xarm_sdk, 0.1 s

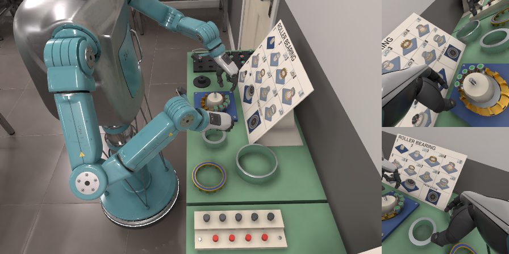R 419 -225 976, 0 43 -91, 100 0 0, 42, tips 15 7 124, 15 86 125, 7 44 74. L 479 42 925, 0 0 -100, -83 56 0, 18, tips 15 -24 124, 15 -70 126, 6 -43 72. Base. Camera 357 -808 1637, -3 67 -75, 100 0 -4
right.set_servo_cartesian([419.2, -225.3, 976.0, 179.8, -25.2, 90.2])
right.set_gripper_position(375)
right.move_thumb(14.8, 7.3, 124.3)
right.move_index(14.8, 85.7, 125.3)
right.move_middle(6.6, 43.7, 74.2)
left.set_servo_cartesian([479.4, 41.7, 924.6, 180.0, -0.1, -124.2])
left.set_gripper_position(159)
left.move_thumb(15.4, -23.9, 124.3)
left.move_index(15.4, -70.3, 125.6)
left.move_middle(6.4, -43.4, 71.8)
base.move(0.0, 0.0, 0.0)

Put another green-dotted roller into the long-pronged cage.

right.set_servo_cartesian([419.0, -225.2, 975.7, 179.8, -25.1, 90.2])
right.move_thumb(14.8, 7.4, 124.3)
right.move_index(14.7, 85.9, 125.3)
right.move_middle(6.6, 43.9, 73.7)
left.set_servo_cartesian([479.7, 92.0, 924.6, 180.0, -0.1, -122.7])
left.set_gripper_position(168)
left.move_thumb(15.8, -23.6, 124.2)
left.move_index(15.4, -70.6, 125.6)
left.move_middle(6.4, -43.4, 73.8)
